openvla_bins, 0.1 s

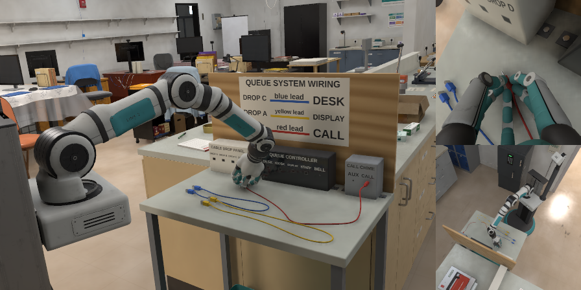R 96 143 1613, -25 65 72, 47 73 -50, 14, tips 0 -16 147, 17 -6 147, 10 11 146, -10 10 146, -16 -5 147. Base. Camera 1467, -7 -96 -28

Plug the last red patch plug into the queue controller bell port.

127 129 128 128 128 128 20 128 130 128 126 129 128 127 126 128 127 131 128 130 129 128 128 128 128
